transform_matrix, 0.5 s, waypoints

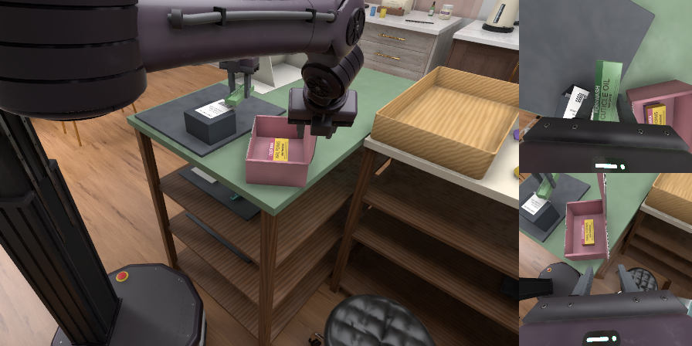R 565 -75 218, 9 57 -82, 99 -15 1, 45. L 418 328 126, 0 1 -100, 89 -46 0, 39. Base. Camera 417 -625 544, 6 79 -61, 100 -6 1
right matrix: 0.119 0.988 0.094 0.565 0.809 -0.151 0.567 -0.075 0.575 0.009 -0.818 0.218; gripper: 0.045
left matrix: 0.456 0.890 -0.002 0.418 0.890 -0.455 0.005 0.328 0.004 -0.004 -1.000 0.126; gripper: 0.039
base: 0.000 0.000 0.000

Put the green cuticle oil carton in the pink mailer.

right matrix: 0.118 0.988 0.094 0.565 0.809 -0.151 0.568 -0.076 0.576 0.009 -0.818 0.218
left matrix: 0.187 0.982 0.003 0.513 0.982 -0.187 0.005 0.156 0.005 0.002 -1.000 0.114; gripper: 0.034
